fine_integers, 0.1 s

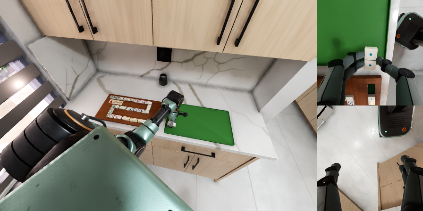R 228 -272 119, 0 -10 -100, 5 99 -10, 126, tips 0 -75 146, 12 74 147, -12 74 147. L 515 277 64, 0 0 -100, -91 -40 0, 23, tips 0 21 145, 12 -19 147, -12 -19 147. Base. Head 40 50. Camera 112 50 783, 49 42 -76, 64 -77 0
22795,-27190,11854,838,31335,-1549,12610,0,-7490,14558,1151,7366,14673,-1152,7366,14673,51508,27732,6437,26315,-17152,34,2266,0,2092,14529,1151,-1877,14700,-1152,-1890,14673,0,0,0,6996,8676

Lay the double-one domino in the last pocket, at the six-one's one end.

22800,-27192,11855,837,31340,-1553,12610,0,-7487,14559,1152,7360,14675,-1151,7360,14675,49069,32144,6402,26527,-16816,22,768,0,1288,14260,1152,-1235,14504,-1151,-1336,14491,-4,8,1,6971,8684
